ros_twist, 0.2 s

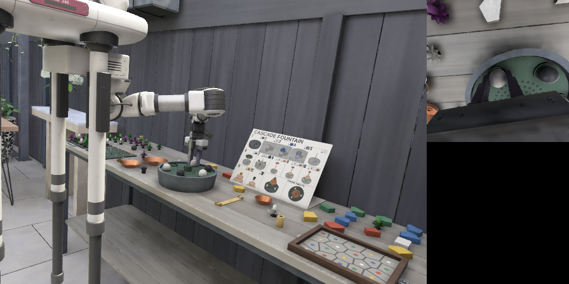R 707 34 80, 0 1 -100, 15 -99 -1, 34. Base. Camera -300 -1004 446, 73 67 -17, 69 -72 11

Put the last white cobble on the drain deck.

twist: {linear: {x: 0.000, y: 0.000, z: 0.002}, angular: {x: 0.00, y: 0.00, z: 0.00}}
gripper: {position: 0.044}
cmd_vel: {linear: {x: 0.000, y: 0.000}, angular: {z: 0.00}}
